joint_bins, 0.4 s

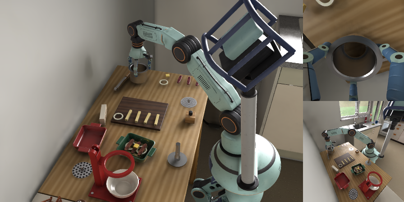R joints 34 39 54 6 79 -66, 514 -342 78, 0 1 -100, 85 52 0, 96, tips 0 -60 147, 46 27 147, -47 27 147. Torso joints 242. Base. Camera 73 1110 1122, 19 -74 -64, -97 -24 -1

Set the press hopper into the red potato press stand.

118 105 137 126 142 141 145 128 128 128 128 127 128 128 128 128 128 128 128 128
